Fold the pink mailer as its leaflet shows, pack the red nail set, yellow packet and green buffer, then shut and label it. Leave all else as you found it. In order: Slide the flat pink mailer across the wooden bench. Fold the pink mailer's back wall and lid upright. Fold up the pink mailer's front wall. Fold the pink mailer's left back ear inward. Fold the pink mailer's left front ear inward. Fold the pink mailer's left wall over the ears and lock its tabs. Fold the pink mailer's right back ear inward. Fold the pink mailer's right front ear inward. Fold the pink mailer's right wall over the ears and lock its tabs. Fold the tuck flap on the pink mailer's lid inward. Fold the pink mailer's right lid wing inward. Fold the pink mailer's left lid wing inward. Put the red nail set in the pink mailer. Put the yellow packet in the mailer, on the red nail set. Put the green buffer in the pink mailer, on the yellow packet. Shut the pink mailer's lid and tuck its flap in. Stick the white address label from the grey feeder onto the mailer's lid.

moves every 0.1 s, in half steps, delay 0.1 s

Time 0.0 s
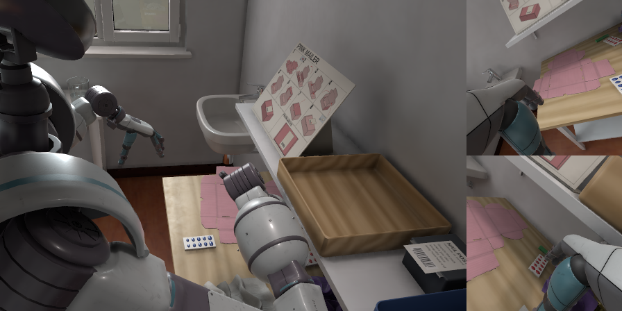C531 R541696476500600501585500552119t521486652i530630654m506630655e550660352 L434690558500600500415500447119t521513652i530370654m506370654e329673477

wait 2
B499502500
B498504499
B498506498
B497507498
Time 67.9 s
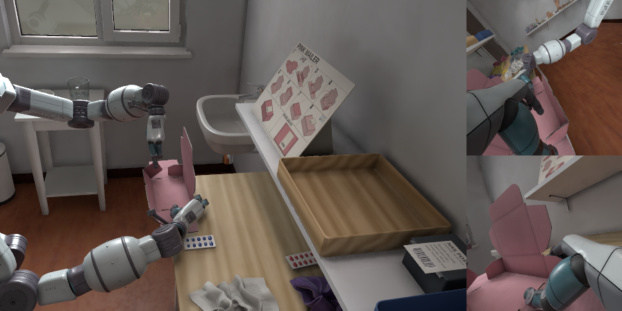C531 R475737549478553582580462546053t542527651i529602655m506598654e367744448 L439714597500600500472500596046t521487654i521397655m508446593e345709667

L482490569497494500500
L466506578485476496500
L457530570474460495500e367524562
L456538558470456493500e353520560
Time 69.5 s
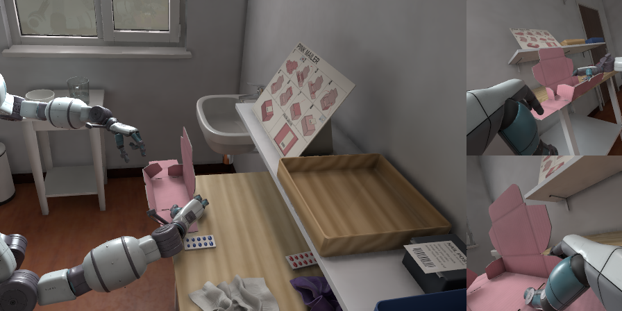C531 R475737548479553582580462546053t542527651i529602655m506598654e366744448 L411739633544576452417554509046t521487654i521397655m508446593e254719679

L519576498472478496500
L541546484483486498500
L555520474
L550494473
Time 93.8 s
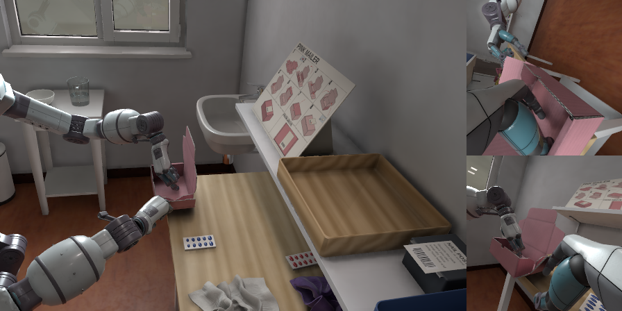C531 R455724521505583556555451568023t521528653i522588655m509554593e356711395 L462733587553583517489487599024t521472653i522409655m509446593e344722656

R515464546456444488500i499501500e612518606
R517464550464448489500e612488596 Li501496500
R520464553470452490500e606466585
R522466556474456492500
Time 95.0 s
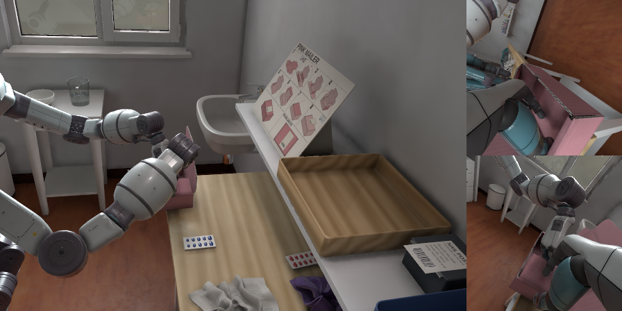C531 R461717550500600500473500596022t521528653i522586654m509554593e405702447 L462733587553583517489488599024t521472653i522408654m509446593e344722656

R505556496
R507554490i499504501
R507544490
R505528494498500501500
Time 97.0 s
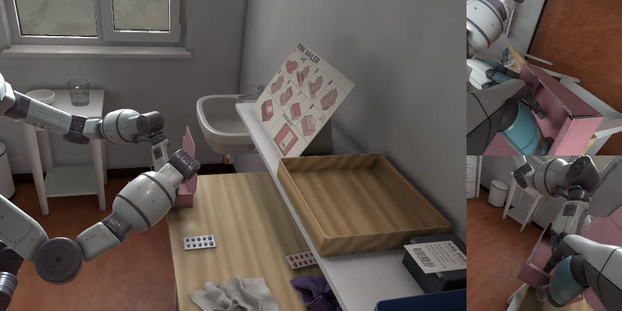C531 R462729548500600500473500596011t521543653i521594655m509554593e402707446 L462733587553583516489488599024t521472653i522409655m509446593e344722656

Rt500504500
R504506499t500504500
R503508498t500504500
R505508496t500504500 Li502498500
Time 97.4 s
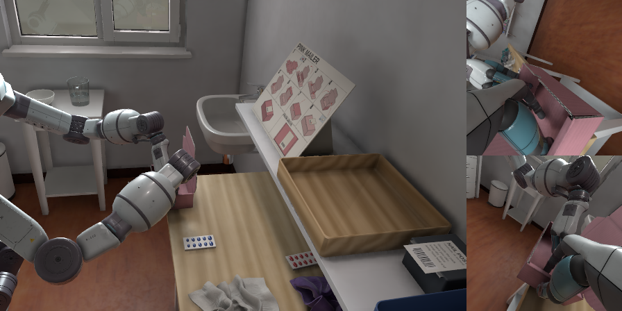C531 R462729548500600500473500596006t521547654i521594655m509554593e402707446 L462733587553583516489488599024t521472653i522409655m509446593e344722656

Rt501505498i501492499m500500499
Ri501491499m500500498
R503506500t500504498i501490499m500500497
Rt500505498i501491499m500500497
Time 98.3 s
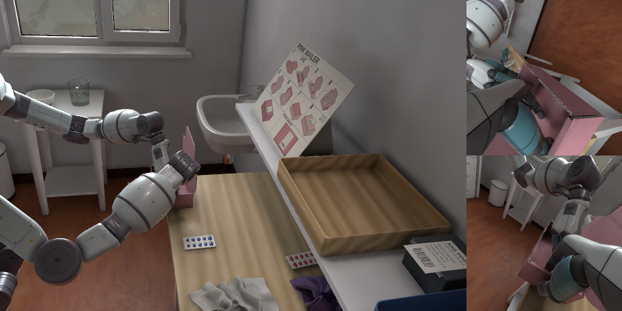C531 R462729548500600500473500596000t521551653i522588655m509554587e401707445 L462733587553583516489488599024t521472653i522409655m509446593e344722656

Rt501511497i501489498m500500499
Rt502512496i502488498
Rt502513495i502486497m500500499
hold
Rt502514495i502484497m500500499
hold
R503502500507500502500t502516494i502483496m500500498
R504500499516502505500t502518494i502482496
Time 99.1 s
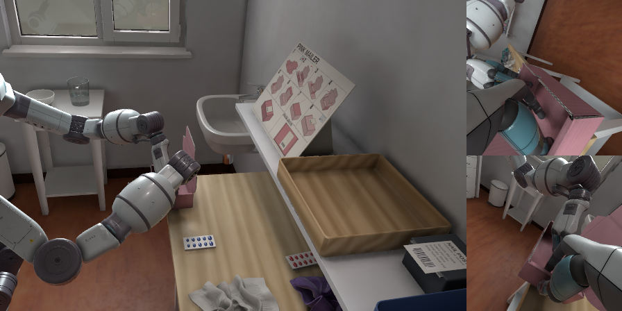C531 R462729548500600502473498596000t522551653i522587655m509554585e401708445 L462733587553583516489488599024t521472653i522409655m509446593e344722656

R505498496522502506500t503519493
R505498496525500506500t503520492i503482495
R505498496525500506500t503522491i503481495m500500499
R505496496523500508500 Li502497500
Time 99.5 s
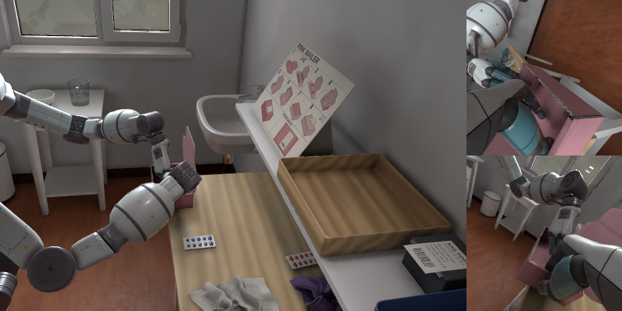C531 R462729547495598519475480595000t522551653i523585654m509554584e397713443 L462733587553583516489488599024t521472653i522409655m509446593e344722656

R504494499518500504500t503524490i503480494e490510493
R503496500
Rt503526489i503479494m500501499
R501496502501500502500t503527489i503478494
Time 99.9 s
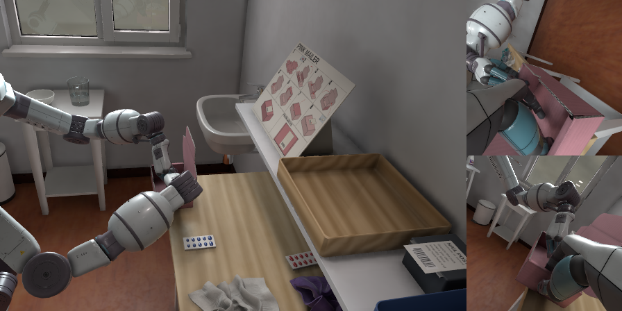C531 R462729547493596526475473593000t522551653i523584654m509555583e395715441 L462733587553583516489488599024t521472653i522409654m509446593e344722656

Rt504528488m500501498
Rt504529487i504477493 Li502497502
hold
Rt504531486i504475492
hold
Rt505532485i504473491m500500499
hold
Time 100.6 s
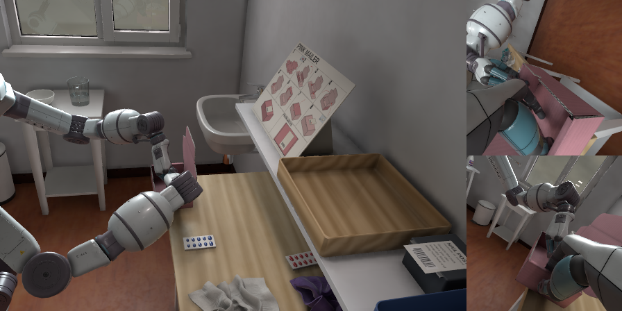C531 R462729547493596527475472593000t522551653i523583654m509556580e395715441 L462733587553583516489488599024t521472653i522409655m509446593e344722656

Rt505534484i505472490m500500499
hold
Rt505535482i505470489m500500499
hold
hold
hold
Li502496501
hold
hold
hold
hold
Li502495501
hold
hold
Rt506535483m500500499
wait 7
R503496498
R504496492
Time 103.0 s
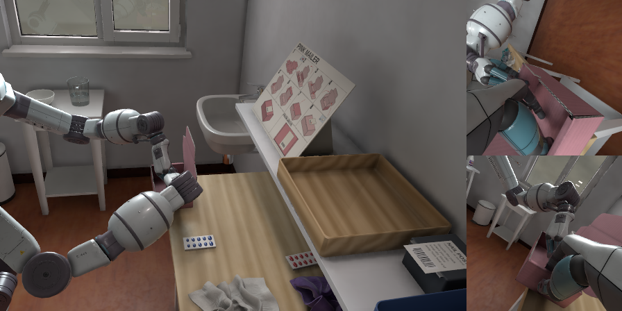C531 R462729547493596527475472593000t522552653i523583654m509556578e395715441 L462733587553583516489488599024t521472653i522409655m509446593e344722656

R506496488
R506496485
hold
R506496491 Li502498500
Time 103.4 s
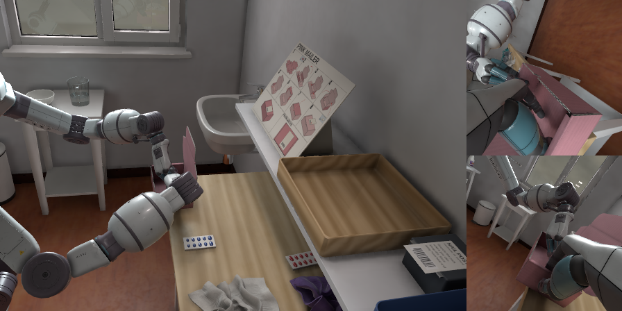C531 R463729546493596527475472593000t522553652i523585654m509556578e395715441 L462733587553583516489488599026t521472653i521406655m509446593e344722656

Li502500500
hold
Li502501501
Li502502501
hold
Li503503501
hold
Rt507532484 Li503504501
R504496495497500500500
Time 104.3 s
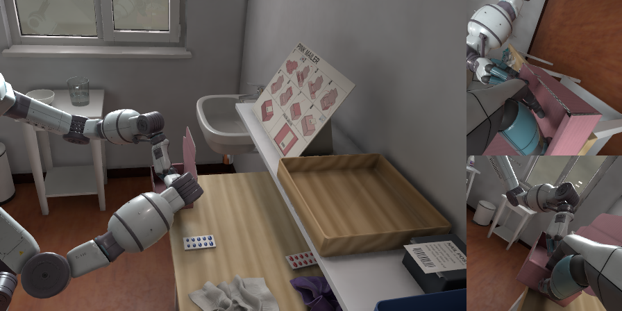C531 R463729546493596527475472593000t522554652i522585655m509556578e395715441 L462733587553583516489488599025t521472653i521406655m509446593e344722656

R503498498485500496500
R503500500475500494500 Li503504500
R503504500470500493500 Li503504500
R501508502467500492500
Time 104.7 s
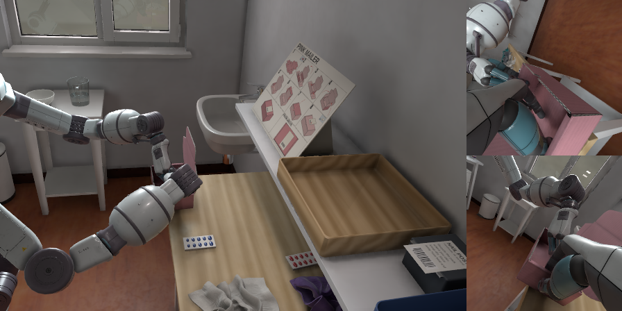C531 R463728546497599513474487596000t522554652i523585654m509556578e398710442 L462733587553583516489488599025t521472653i521407655m509446593e344722655

R502512503465500494500 Li503505500
R502518503465500494500
R502522503464500492500 Li503506500
R501524502464500492500
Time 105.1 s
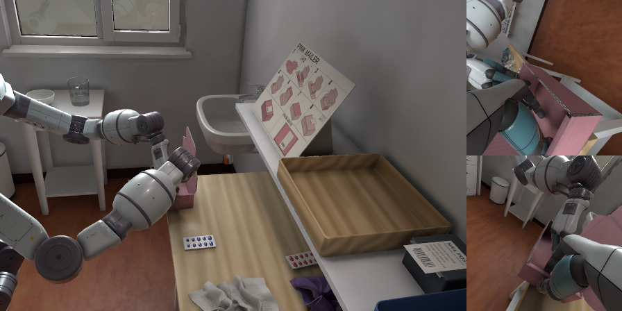C531 R462728547503600491474510596000t523551653i523583653m509556578e404704447 L462733587553583516489488599025t521472653i521407655m509446593e344722655

R502528499468500494500
R502530496474500495500i504472492 Li503507499
Rt503536482i505471491
R504528489
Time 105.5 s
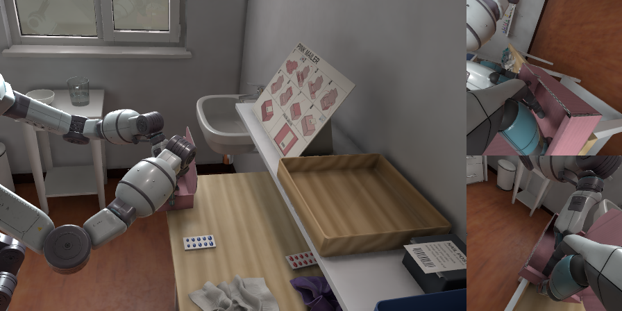C531 R462728548507597478474523594000t523548654i523581652m509556578e407701450 L462733587553583516489488599025t521472653i521407655m509446593e344723655

R506526488494502502500 L503528508i503508499
R506522488495502504500 L503528508i503508500
hold
R504522489 Li503509500
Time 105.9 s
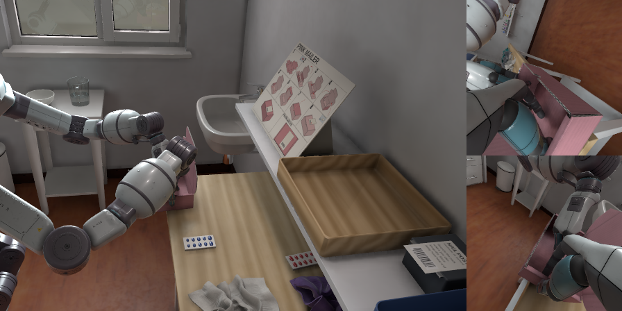C531 R462728548505598480474520594000t523549654i523582653m509556578e407701450 L462733587553583516489488599025t521472653i522407655m509446593e344723655

R504522489492500499500
hold
Rt502534484i504474492
R505524494490500500500t501527488i503481495 Li503510499
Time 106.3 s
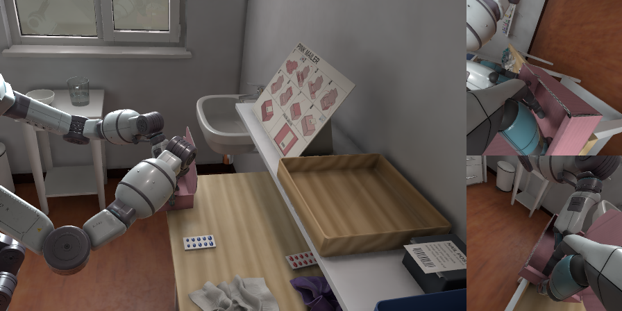C531 R462728548506598480474521594000t523549654i523582653m509556578e407701450 L462733587553583516489488599025t521472653i522407655m509446593e344723655

R505528496487500500500t501522492i502486498
R505528496487500500500t500519493i501490499
R505530496487500500500t500517494i501493500 L503530508
R506530495t500515495i501494500
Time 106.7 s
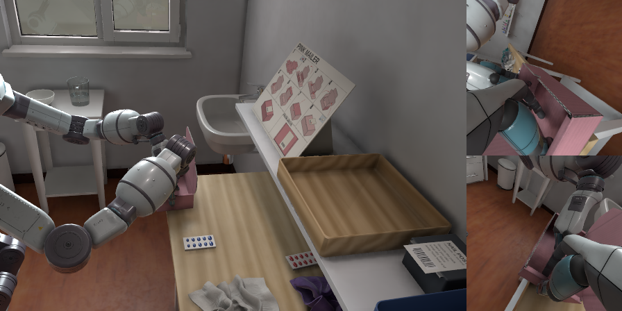C531 R462728548507597477474524594001t523548654i523582653m509556578e407700451 L462733586553583516489488599024t521472653i522408654m509446593e344723655

Rt500514496i501495500 Li503510500
Rt499513496i500495500
Rt499512496i500496500
hold
Rt500511496 Li503509499
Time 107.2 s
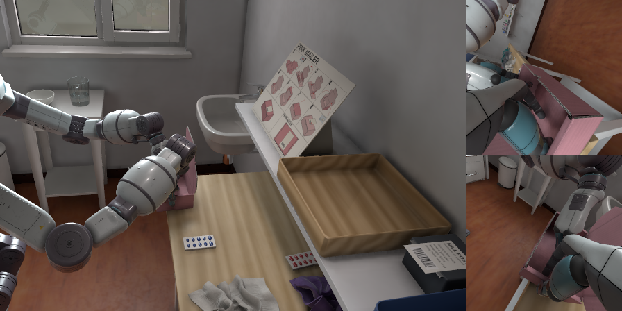C531 R462728548507597475474525593002t523547654i523584654m509556578e408700452 L462733586553583516489488599024t521472653i522409655m509446593e344723655

Ri501495500
Ri501496500
hold
Rt499510497
R506522495t500514496i501490498m500500501 Li503509498
R506516495497500500500t501525491i503479495m500500503
R505508494498500501500t503536484i505468489m500500502 L503530510i503509498
R505506494498500501500t504537483i506467489 Li503509499
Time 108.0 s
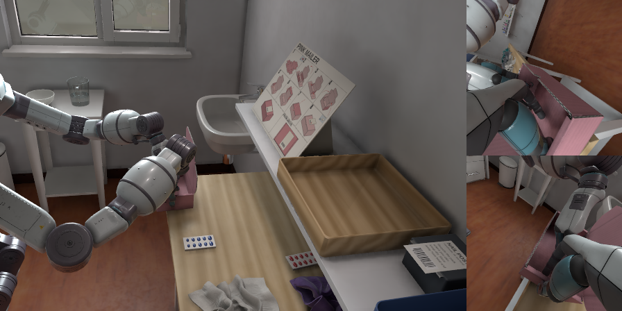C531 R462728548507597476474525593001t523549654i523585654m509555580e407700451 L463733586553583516489488599024t521472653i522409654m509446593e344723655

R506506495t504535483i506467488m500500499
Rt503531485m500500498
Li503507500
hold
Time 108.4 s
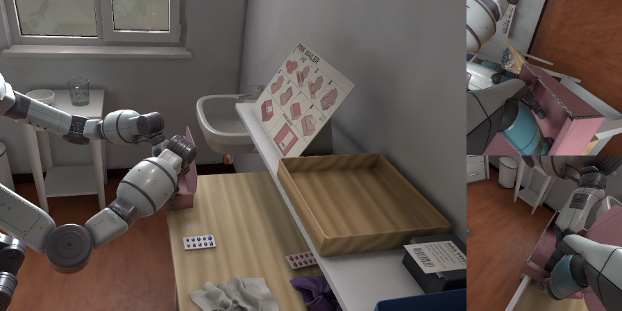C531 R463729547507597476474525593000t523555652i525579653m509556579e407700451 L463733586553583516489488599024t521472653i522410654m509446593e344723655

Li503507500
hold
Li503507500
hold
R501502502500500500500
R503502500504500502500 Li503506500
R504500499508500504500
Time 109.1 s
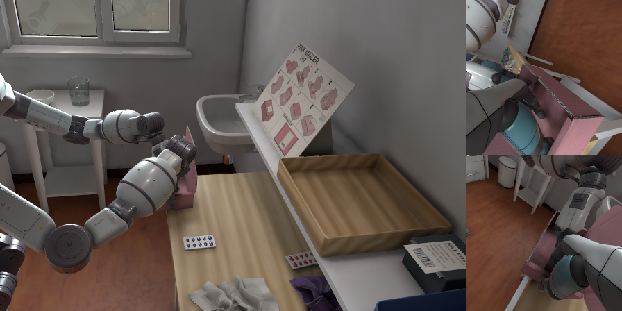C531 R463729547506597477474524594000t523556652i525580653m509556579e407701450 L462733586553583516489488599024t521472653i522410654m509446593e344723655

R503498498512500503500 Li503506501
R503496498515500504500
R503492498516498505500e491506482
R505492496515498506500 Li503505500
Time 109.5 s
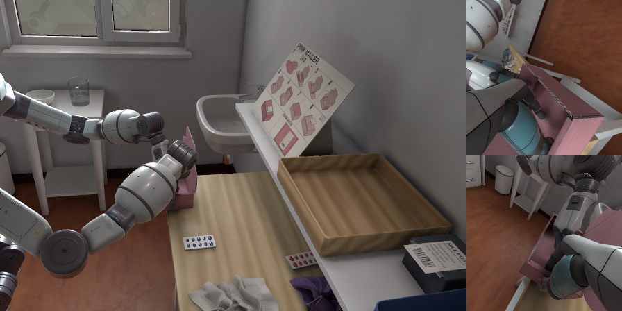C531 R463729546504599487474513596000t523557652i525580654m509556579e405703447 L462733586553583516489488599023t521472653i522410655m509446593e344723655

R504492499511500504500t503527486i504471488 L503528510
R503490500 Li503504500
hold
Li503504499
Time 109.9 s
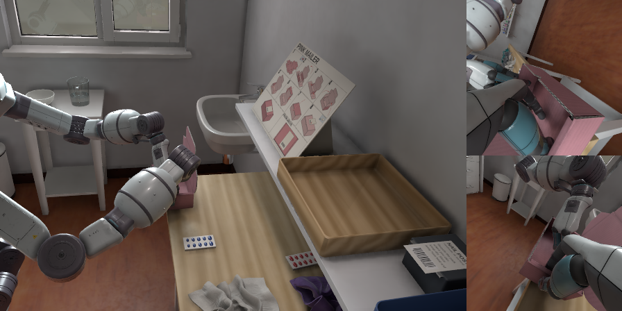C531 R463728546502600492473508596000t523557651i524580653m509556579e404704446 L462733586553583516489488599024t521472653i522410655m509446593e344723655

Li503503499
R503494500500500500500 L502528509
R503496500503500500500t503524489i504474491
R502506493510500503500t503520491i503478492
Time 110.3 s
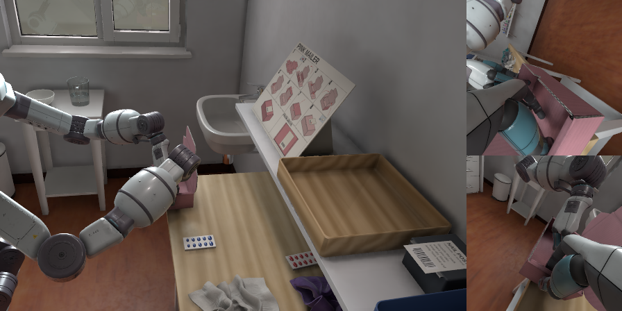C531 R463728546502600492473508596000t523557651i524580654m509556579e404704446 L463733587553583516489488599024t521472653i522409654m509446593e344723655

R502516489515500504500t503517493i503481494 Li503504501
R501520492510500503500t503514494i503482494
R501528494500500503500t503511495i503483495
R500534497494500502500t503509496i503483495
